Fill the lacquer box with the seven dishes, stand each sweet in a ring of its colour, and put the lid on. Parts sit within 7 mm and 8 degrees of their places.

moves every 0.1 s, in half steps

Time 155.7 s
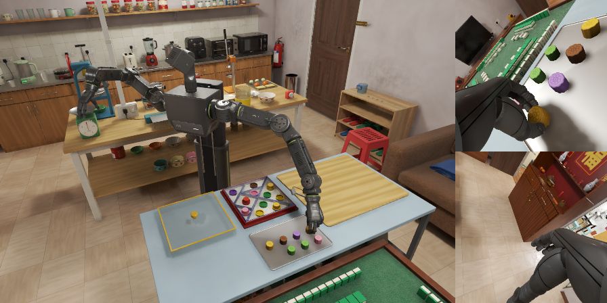C531 R312635591500600500456500410081t513490603i518589604m503590605r489590602l476588586e342612681 L578727466500600500498500600025t513481605i520443605m505443606r492465550l482466546e556642546

L501492503
L499482502
L499462502
L499446502
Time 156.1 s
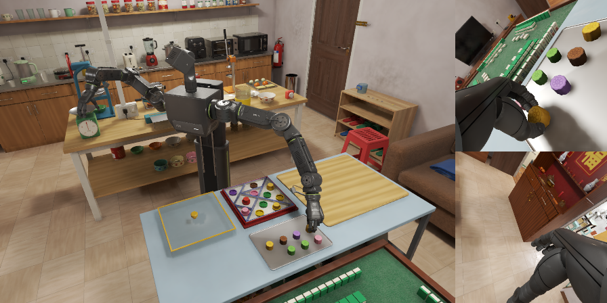C531 R312635591500600500456500410081t513490603i518589604m503590605r489590602l476588586e342612681 L578724466500600500498500600025t513481605i520443605m505443606r492465550l482466545e557642547

L497444508
L495450516
L485466538
L476480563
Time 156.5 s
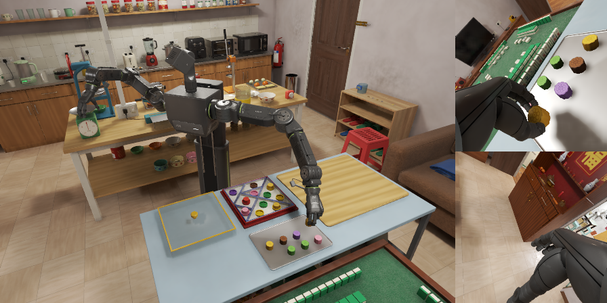C531 R312635591500600500456500410081t513490603i518589604m503590605r489590602l476588586e342612681 L577718469500600500498500600025t513481605i520443605m505443606r492465550l482466545e560639554

L465492589
L456494607
L449496617
L446496622
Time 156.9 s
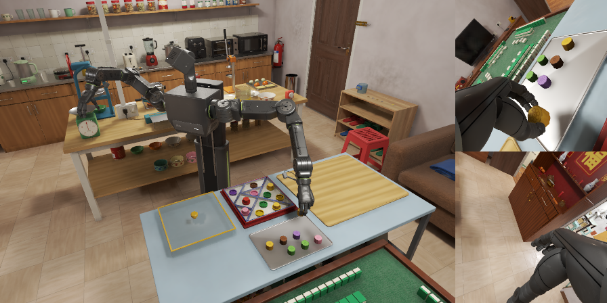C531 R312635591500600500456500410081t513490603i518589604m503590605r489590602l476588586e342612681 L571717485500600500498500600025t513481605i520443605m505443606r492465550l482466545e564633568

L445498624
L445498624
L443500623
L444500621
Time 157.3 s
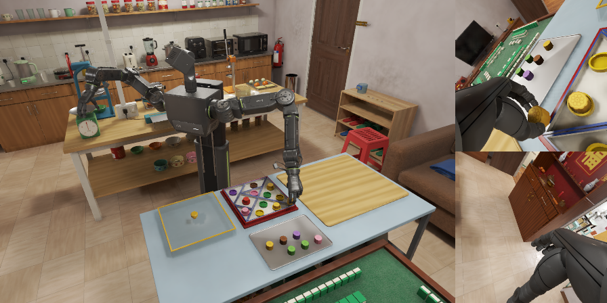C531 R312635591500600500456500410081t513490603i518589604m503590605r489590602l476588586e342612681 L563716504501600500498500600025t513481605i520443605m505443606r492465550l482466545e565624581

L447504613
L455508601
L464516575
L477522547
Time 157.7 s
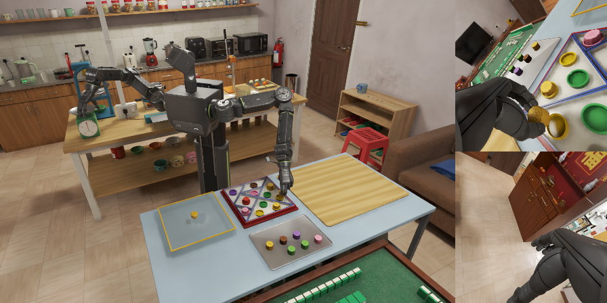C531 R312635592500600500456500410081t513490603i518589604m503590605r489590602l476588586e342612681 L556717519500600499498501600025t513481605i520443605m505443606r492465550l482466545e564627599

L487522525
L494518510
hold
hold
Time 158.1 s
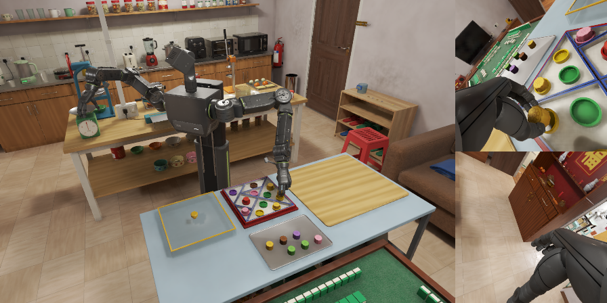C531 R312635591500600500456500410081t513490603i518589604m503590605r489590602l476588586e342612681 L555720521500600500498500600025t513481605i520443605m505443606r492465550l482466545e564630602

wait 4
L501502498
hold
hold
hold
L500502500
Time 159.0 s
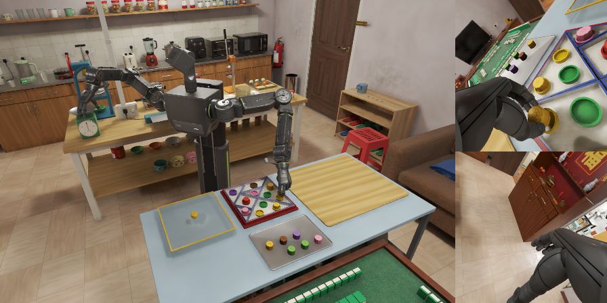C531 R312635591500600500456500410081t513490603i518589604m503590605r489590602l476588586e342612681 L555720521500600500498500600025t513481605i520443605m505443606r492465550l482466545e564630601

L497506501t501494499m499505498l500500499
L497512501
L497520501
L500522500
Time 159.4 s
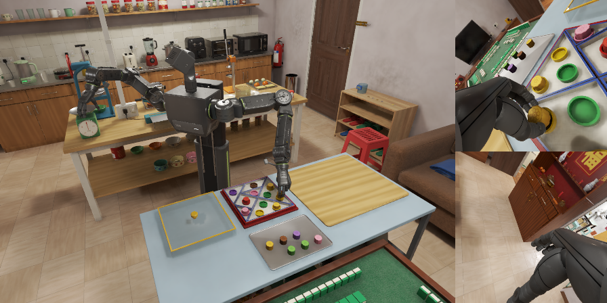C531 R312635591500600500456500410081t513490603i518589604m503590605r489590602l476588586e342612681 L555722521500600500498500600024t513481605i520443605m504444605r492465550l482466545e564632601

L500522500
L500516500
hold
hold
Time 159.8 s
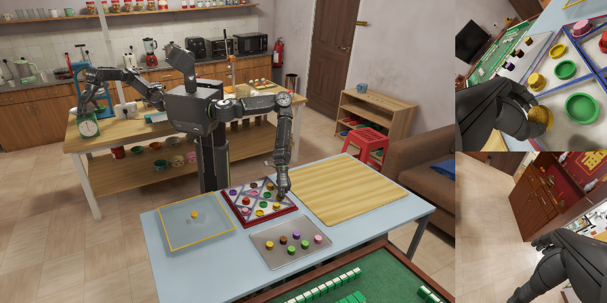C531 R312635591500600500456500410081t513490603i518589604m503590605r489590602l476588586e342612681 L555725521500600500498500600024t513481605i520443605m504444605r492465550l482466545e565635601

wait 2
L500498500t500497500i500501500m500502500
Lt500499500i500501500m500501500
Lt500501500i500499500m500499500
L500498500t500501500i500498500m500498500
L500494500t500502500i500497500m500497500
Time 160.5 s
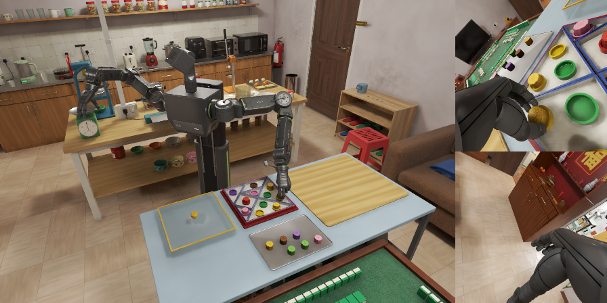C531 R312635591500600500456500410081t513490603i518589604m503590605r489590602l476588586e342612681 L555725521500600500498500600028t513483605i520442605m504442606r492465550l482466545e565635601

L501486498t500503500i500497500m500497500
L502476494t500507500i500492500m500491500r500500502l500500501
L502468485500502500500t500510499i500489500m500488500r500500503l500501503
L505470458500504500500
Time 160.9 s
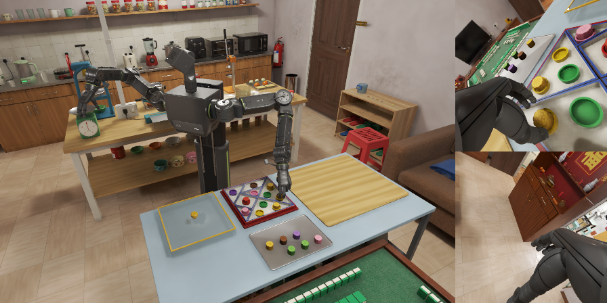C531 R312635591500600500456500410081t513490603i518589604m503590605r489590602l476588586e342612681 L555721520500600500499500600046t513491605i520432605m505431606r492465552l482467547e565632600

L509480430500506500500i500495500m501495500l500500502e508478432
L513490402500508500500t500501500r500500502l501500501
L517496380500510500500l501500501
L517498369500510500500l500500501
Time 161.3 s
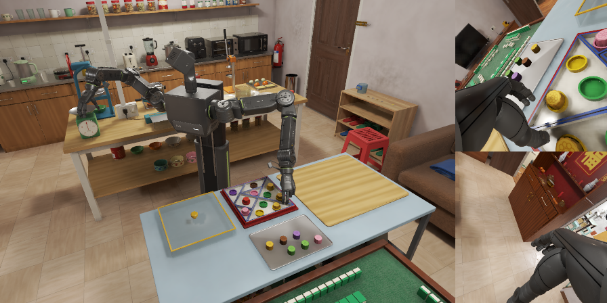C531 R312635591500600500456500410081t513490603i518589604m503590605r489590602l476588586e342613681 L557719505500600501503499600051t513493604i520429605m505429606r492465554l482467548e566627586

L518500364498510499500r500500501l500500501e486494358
L516502363498510499500l500500501e484524383
L519500363498510499500r500501501
L519502363498512499500l500500501
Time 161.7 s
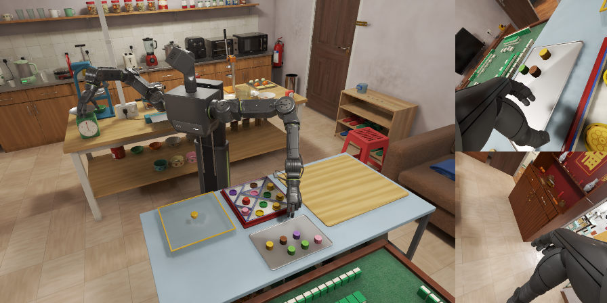C531 R312635591500600500456500410081t513490603i518589604m503590605r489590602l476588586e342613681 L560720484500600501509499600051t513493605i520429605m505429606r492466555l482467549e564629566

L519504365497512501500
L516512375498512499500
L514518388498510499500
L509516418
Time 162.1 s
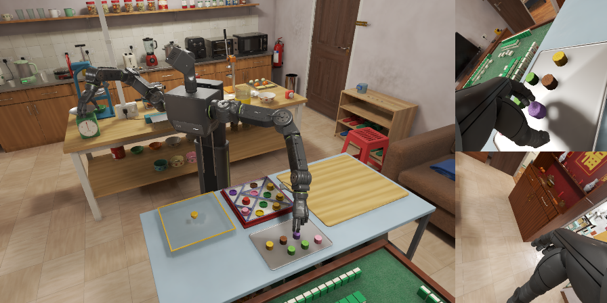C531 R312635591500600500456500410081t513490603i518589604m503590605r489590602l476588586e342613681 L563722464499600501515499599051t513493605i520429605m505429606r492466555l482467550e559639551

L505512447497504498500
L504506474
L504502490
hold
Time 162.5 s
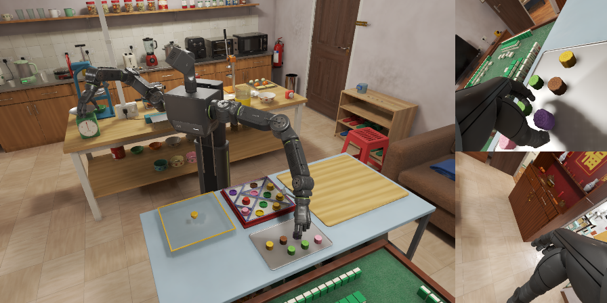C531 R312635591500600500456500410081t513490603i518589604m503590605r489590602l476588586e342613681 L563723459500600500516500599051t513493605i520429605m505429606r492466555l482467550e555642544

hold
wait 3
L500498504
hold
hold
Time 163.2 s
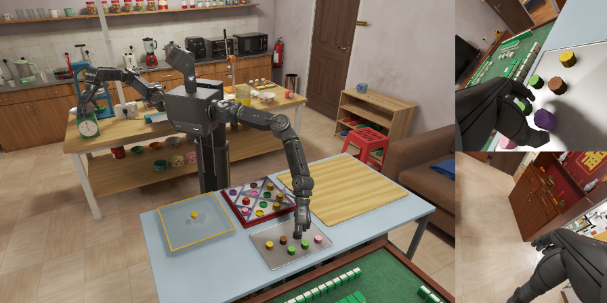C531 R312635591500600500456500410081t513490603i518589604m503590605r489590602l476588586e342613681 L563724459500600500516500599051t513493605i520429605m505429606r492466555l482467550e555642544

hold
hold
L501504503t500495500i500505500m500505500
L500512504
L500518504t500495500i500505500m500505500
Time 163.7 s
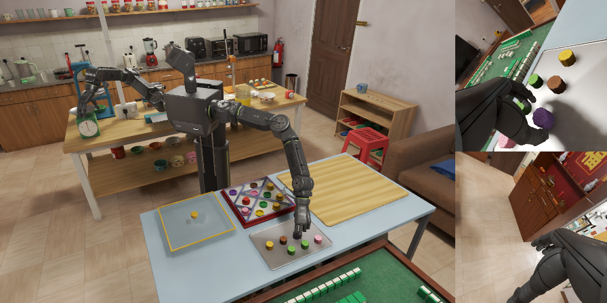C531 R312635591500600500456500410081t513490603i518589604m503590605r489590602l476588586e342613681 L563725460500600500516500599043t513489605i520433605m505433606r492466555l482467550e555643544

L501522503t500496500i500505500m500506500
L501516503t500496500i500505500m500506500
Lt499496500i500505500m500506500
Lt499496500i500505500m500506500
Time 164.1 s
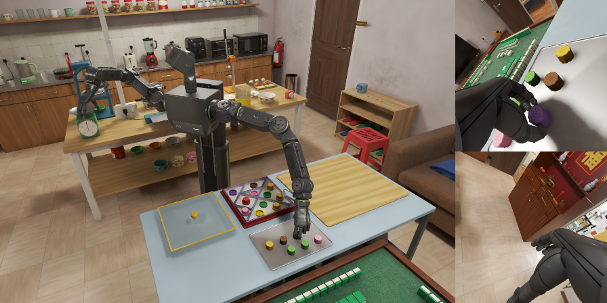C531 R312635591500600500456500410081t513490603i518589604m503590605r489590602l476588586e342613681 L563727460500600500516500599032t513485605i520439605m505440606r492466555l482467550e554644543

Lt500496500i500505500m500506500
Lt500495500i500505500m500506500
Lt500495500i500505500m500506500
Lt500499500i499501500m500502499
Lt500494499i499502499m500503498r500500499l501500499
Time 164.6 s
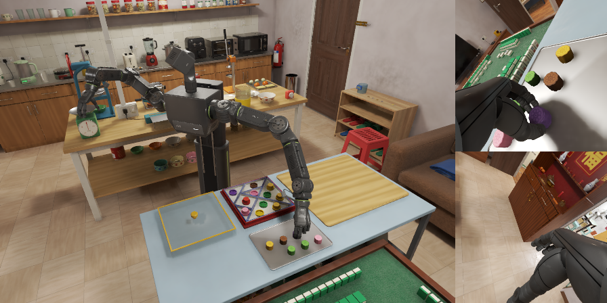C531 R312635591500600500456500410081t513490603i518589604m503590605r489590602l476588586e342613681 L563727460500600500516500599025t512482605i520444606m505445606r492466555l482467550e554644543

Lt501492498i499502499r500500497l501500498
L499492502t501491498i500504499m500504499
L499484502l500500498
L499464502t500493499m500505499r500500498l500500498
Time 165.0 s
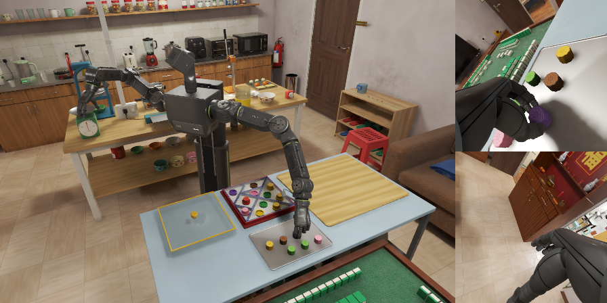C531 R312635591500600500456500410081t513490603i518589604m503590605r489590602l476588586e342613681 L563727460500600500516500599024t513481604i520443605m506445606r492466553l482467548e554643543

L499446502r500500498
L497442505500502500500
L491448511500506500500r500499498l500499499
L476466530500516500500
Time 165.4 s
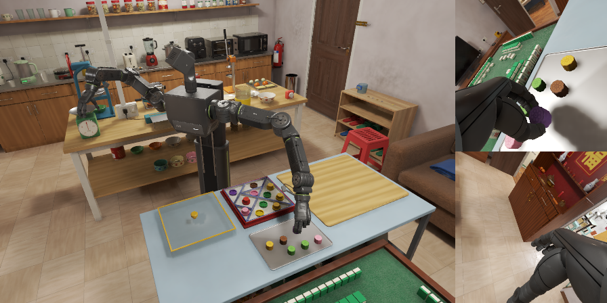C531 R312635591500600500456500410081t513490603i518589604m503590605r489590602l476588586e342613681 L563719460500600500517500599024t513482605i520444605m506446606r492466551l482467546e557641547

L461482546500528500500
L444492566500538500500
L431496579501546503500
L424498587501552503500
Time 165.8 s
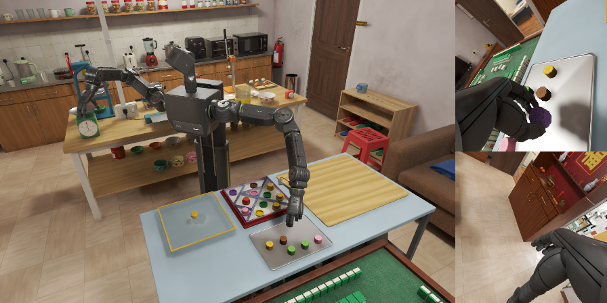C531 R312635591500600500456500410081t513490603i518589604m503590605r489590602l476588586e342613681 L556717468501600500533500594024t513482605i520444605m506446606r492465550l482466545e560638554

L420498589501554503500
L419498591502554501500
L419498591500554500500e517496551
L420500592502556501500
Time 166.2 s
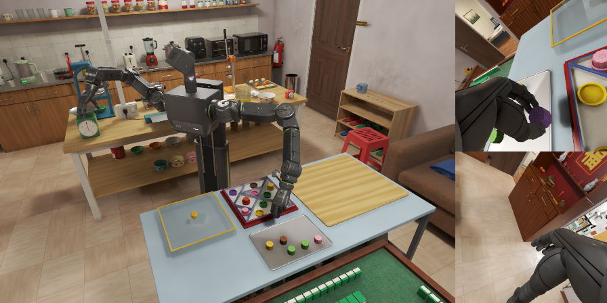C531 R312635591500600500456500410081t513490603i518589604m503590605r489590602l476588586e342613681 L543717482501600500558500581024t513482605i520444605m506446606r492465550l482466545e563636563

L420500592501556503500
L420500592501556503500
L419498591501554503500
L419498591502554501500
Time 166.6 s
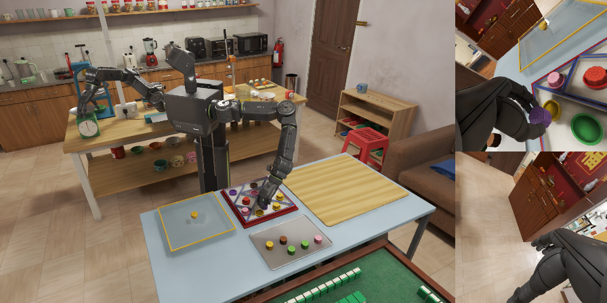C531 R312635591500600500456500410081t513490603i518589604m503590605r489590602l476588586e342613681 L531717496500600499580500561024t513482605i520444605m506446606r492465550l482466545e565635570

L419500591502554501500
L422500590502554501500
L422500590502556501500
L422500590502556501500
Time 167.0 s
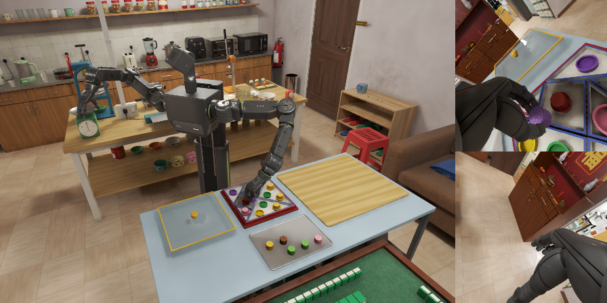C531 R312635591500600500456500410081t513490603i518589604m503590605r489590602l476588586e342613681 L518717509500600500594500535024t513482605i520444605m506446606r492465550l482466545e565634573

L419500591502554501500
L419500591502554501500
L420500589502554501500
L428502584502550501500
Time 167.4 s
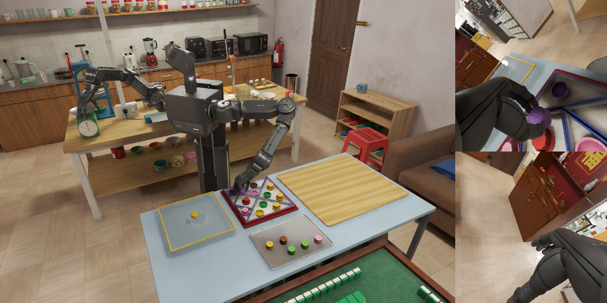C531 R312635591500600500456500410081t513490603i518589604m503590605r489590602l476588586e342613681 L506717523501600500600499507024t513482605i520444605m506446606r492465550l482466545e565633572

L437506574502544501500
L453512555502532501500
L470518536502522501500
L484518518
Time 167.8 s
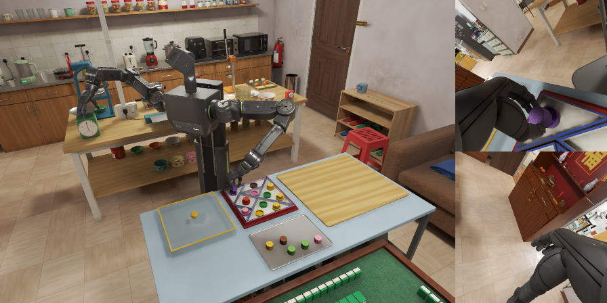C531 R312635591500600500456500410081t513490603i518589604m503590605r489590602l476588586e342613681 L497718533500600500599500487024t513482605i520444605m506446606r492465550l482466545e565633568

L495516508
hold
hold
hold
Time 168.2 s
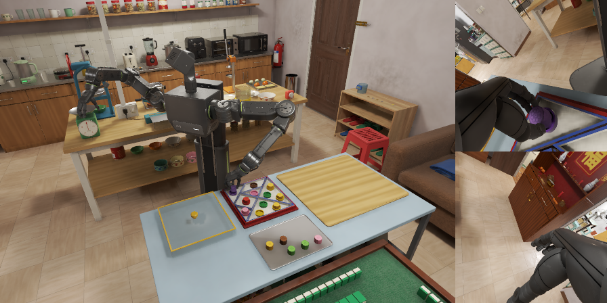C531 R312635591500600500456500410081t513490603i518589604m503590605r489590602l476588586e342613681 L496720534500600500599500484024t513482605i520444605m506446606r492465550l482466545e564634567

hold
hold
L500500500
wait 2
L497500498
L495500497
L495502497
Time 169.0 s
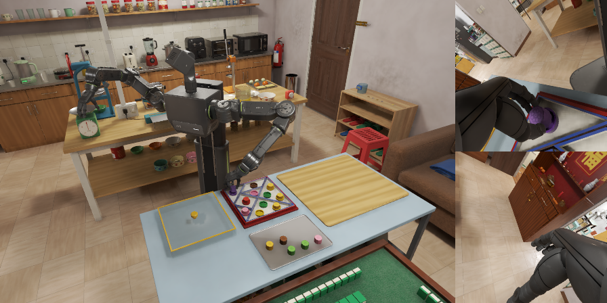C531 R312635591500600500456500410081t513490603i518589604m503590605r489590602l476588586e342613681 L496720533500600501599500484024t513482605i520444605m506446606r492465550l482466545e564634566

L497506498
L498512499
L500518500
L500522500
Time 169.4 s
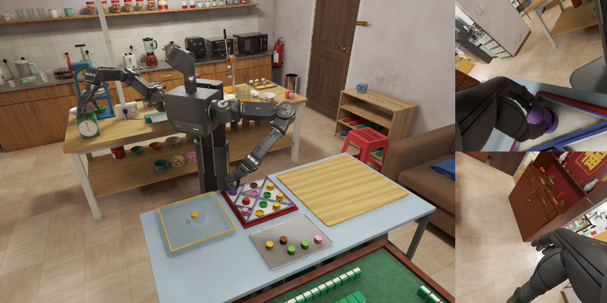C531 R312635591500600500456500410081t513490603i518589604m503590605r489590602l476588586e342613681 L495722533500600501599500484024t513482605i520444605m506446606r492465550l482466545e564635564

L500520500
L502514501
L501508503
hold
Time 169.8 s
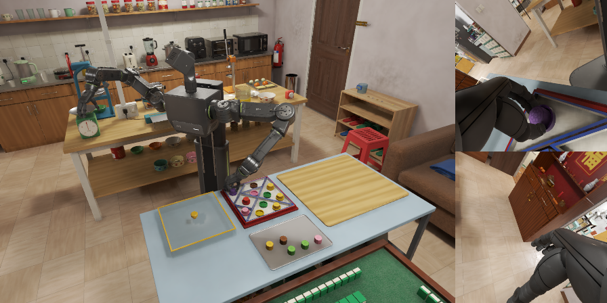C531 R312635591500600500456500410081t513490603i518589604m503590605r489590602l476588586e342613681 L495725533500600501599500484024t513482605i520444605m506446606r492465550l482466545e563635563

hold
Lt501492498m499504498l500500499
hold
Lt501494499i500502500m500503499
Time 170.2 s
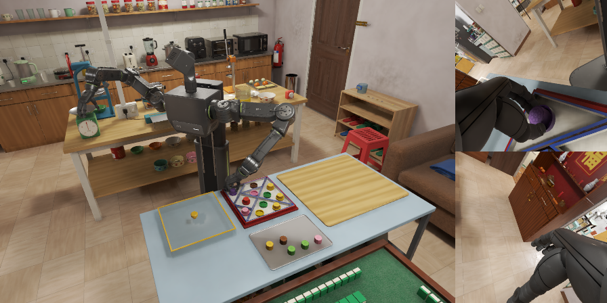C531 R312635591500600500456500410081t513490603i518589604m503590605r489590602l476588586e342613681 L495725533500600501599500484024t513482604i520444605m505446605r492465550l482466545e563636562

L500498500t500498500i500501500m500501500l500500501
Lt500501500i500499500m501499500l500500501
Lt500501500m500499500
L500496500t500502500i500498500m500498500
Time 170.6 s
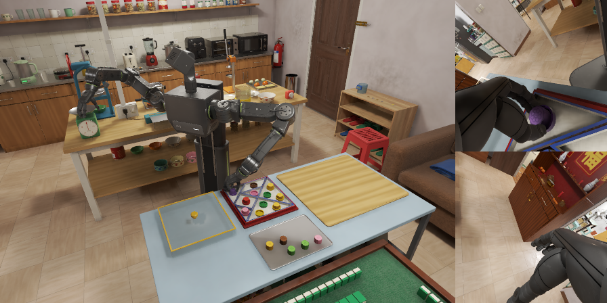C531 R312635591500600500456500410081t513490603i518589604m503590605r489590602l476588586e342613681 L495725533500600501599500484027t513483605i521443605m506444606r492465550l482466546e563636562

L502492501t500502500i500497500m500497500
L502486501t500505500i500494500m500493500r500500501
L503476495499498502500t500509500i500489500m500487500r500500503l500500501e508500521
L508468484500494500500t500509500i499489500m500487500
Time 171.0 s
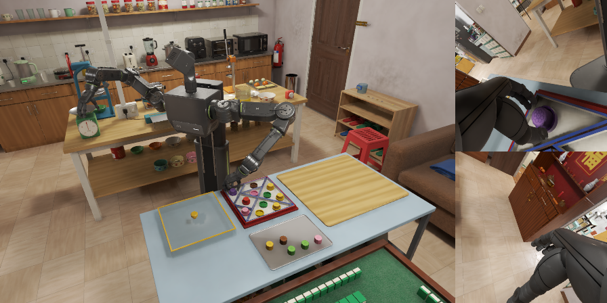C531 R312635591500600500456500410081t513490603i518589604m503590605r489590602l476588586e342613681 L496722532500600500599500485043t513490605i521434606m506434606r492466551l481466546e563635564

L520472458500484500500t500505500m500491499r500500503l500500501
L532482428500472500500l500500501
L544492397500462500500r500500502l500500501
L553496375500454500500l500500501
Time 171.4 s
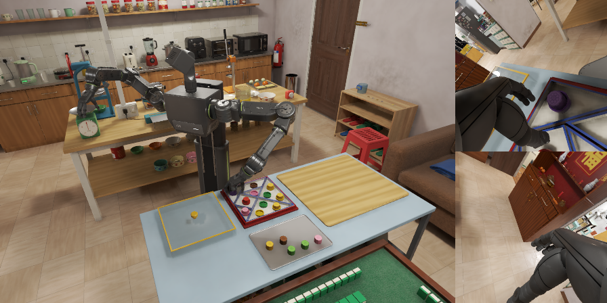C531 R312635591500600500456500410081t513490603i518589604m503590605r489590602l476588586e342613681 L500719521500600501600500499052t513493605i520429606m506428605r492466554l481466547e564636565

L558498364498450499500r500501502l501501503
L561498359498446499500
L562500357498446499500
L562498357498444499500
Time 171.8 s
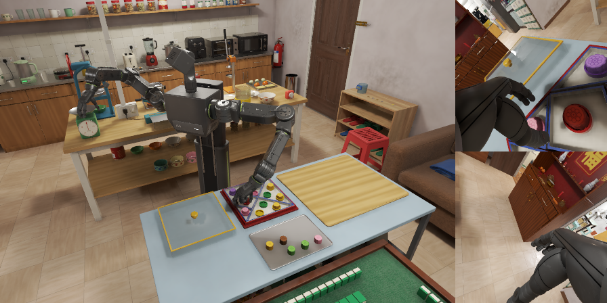C531 R312635591500600500456500410081t513490603i518589604m503590605r489590602l476588586e342613681 L510719499500600501596500527052t513493605i520429606m506428605r492467556l482467550e562637560

L562498357498446499500
L562498357498446499500
L562500357498446499500
L561500356498444499500
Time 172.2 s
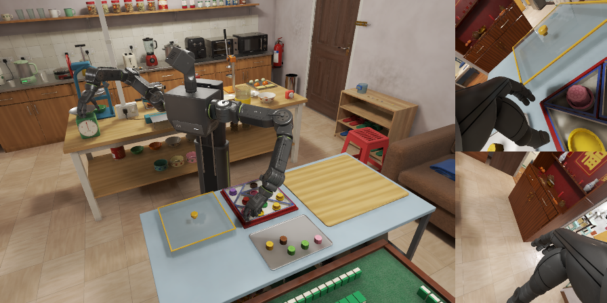C531 R312635591500600500456500410081t513490603i518589604m503590605r489590602l476588586e342613681 L520719477500600501584500553052t513493605i520429606m506428605r492467556l482467550e558639550

L561502356497444498500
L561506359497446498500
L558514368497450498500
L550520385498456499500
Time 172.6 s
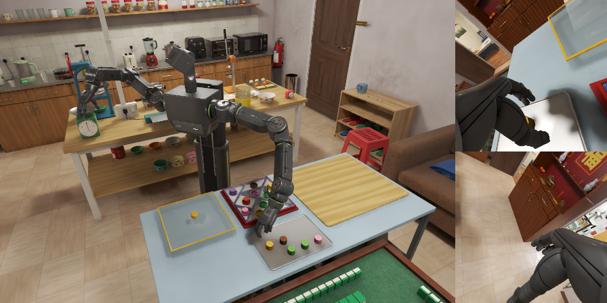C531 R312635591500600500456500410081t513490603i518589604m503590605r489590602l476588586e342613681 L529721455499600501566500575052t513493605i520429606m506428605r492467556l482467550e551643538

L538522415498466499500
L524518447498478499500
L513510473497488498500
hold
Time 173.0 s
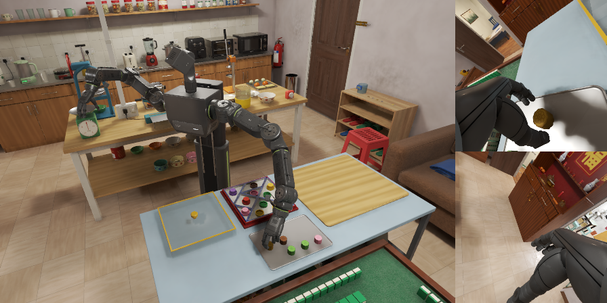C531 R312635591500600500456500410081t513490603i518589604m503590605r489590602l476588586e342613681 L533723446499600501556500583052t513493605i520429606m506428605r492467556l482467550e543647530

hold
hold
hold
L501506503t500498500i500502500m500503500
L500514504t500495500i500504500m500505500
